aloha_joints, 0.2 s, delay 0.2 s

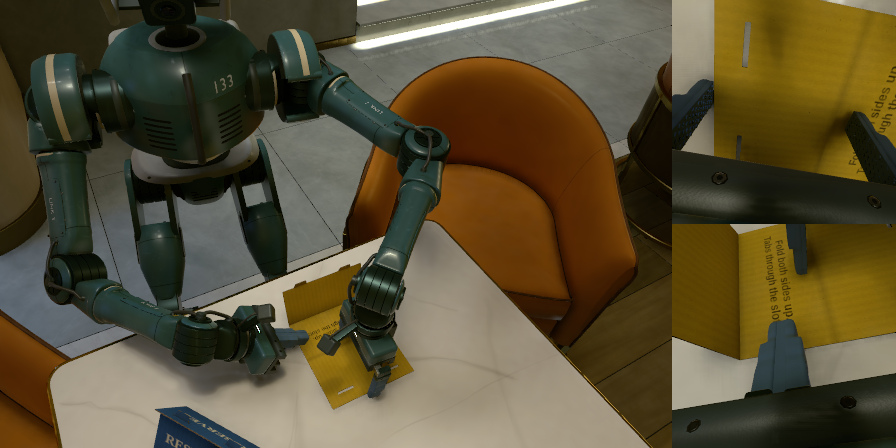R joints 46 8 -45 75 -96 72 -59, 482 102 766, -13 82 -55, 99 16 1, 0. L joints 85 32 -91 72 -90 85 -45, 555 187 765, -3 -6 -100, -99 -10 4, 110. Torso joints 250. Base. Camera 963 -33 1578, -65 25 -72, 32 95 5
[1.475, 0.562, -1.583, 1.263, -1.563, 1.475, -0.777, 1.00, 0.804, 0.137, -0.791, 1.314, -1.677, 1.265, -1.035, 0.00, 0.250, 0.000, 0.000, 0.000]

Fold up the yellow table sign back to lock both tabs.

[1.412, 0.695, -1.469, 1.344, -1.444, 1.345, -0.740, 1.00, 0.802, 0.135, -0.803, 1.300, -1.692, 1.268, -1.034, 0.00, 0.250, 0.000, 0.000, 0.000]
